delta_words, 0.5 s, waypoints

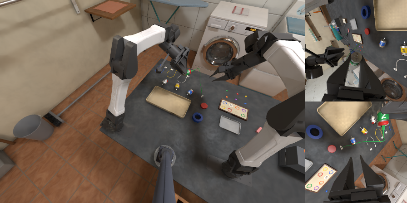R 307 425 420, -34 88 33, -45 -46 77, 22. L 167 431 465, 76 50 -41, -18 77 62, 27. Camera 632, 0 84 55, 100 0 0

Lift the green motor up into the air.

R left 37 up 32 away 5 tipaway 1 cw 5 tipleft 9 close 3 L right 25 up 2 near 31 tipnear 3 cw 9 tipright 6 close 10
